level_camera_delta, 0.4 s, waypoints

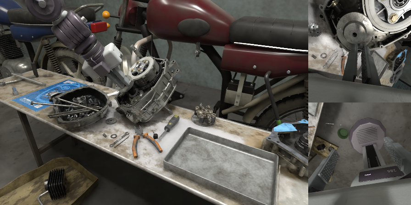R 9 -87 34, 0 100 0, 29 0 -96, 104. L -89 257 597, 54 80 27, 84 -53 -11, 10. Camera 406, 0 47 88, 100 0 0

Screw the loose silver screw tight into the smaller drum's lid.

R500500500500500500500 L504495502445418473512
